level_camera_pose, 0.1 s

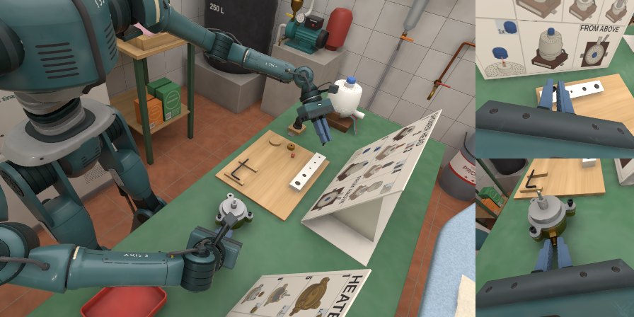R 43 634 398, 27 60 75, 94 0 -34, 11. L 348 545 712, 41 62 -67, -86 0 -51, 9. Base. Camera 652, 8 68 73, 99 -12 0
R511658349527560575594500466011 L587636428541562433414500449009 B500500500

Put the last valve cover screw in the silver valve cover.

R511658349527560575594500466000 L577630421530564429408500462000
